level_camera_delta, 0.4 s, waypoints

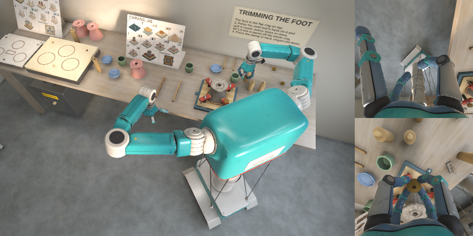R 412 1080 954, 0 100 0, -52 0 -85, 23, tips 0 -18 122, 19 0 122, 0 18 122, -17 0 122. L -147 1083 658, -1 100 0, -36 0 93, 22, tips 0 18 111, 94 0 110, 0 -17 111, -94 0 110. Base. Camera 1256, 0 86 52, 100 0 0

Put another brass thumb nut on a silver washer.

R435532500500471501485t500508496i487499494m502487494r511499495 L500500500500500500501t500500500i502500498m500500500r498500498 B500500500
